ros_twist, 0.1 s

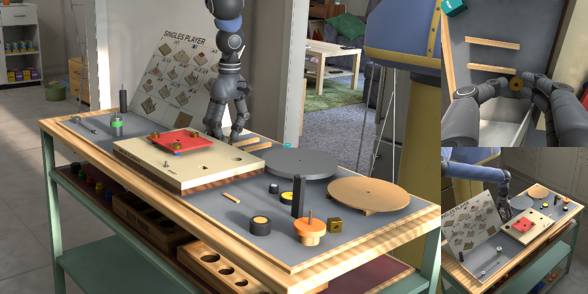R 612 -267 39, 0 0 -100, 100 6 0, 27, tips 0 -25 176, 15 24 178, -15 23 178. Base. Camera 1512 809 500, -60 -73 -33, -78 62 3

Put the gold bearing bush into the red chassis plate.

twist: {linear: {x: 0.000, y: 0.000, z: 0.000}, angular: {x: 0.00, y: 0.00, z: 0.00}}
gripper: {position: 0.027}
thumb: {thumb_x: 0.000, thumb_y: 0.000, thumb_z: 0.000}
index: {index_x: 0.000, index_y: 0.000, index_z: 0.000}
middle: {middle_x: 0.000, middle_y: 0.000, middle_z: 0.000}
cmd_vel: {linear: {x: 0.000, y: 0.000}, angular: {z: 0.00}}
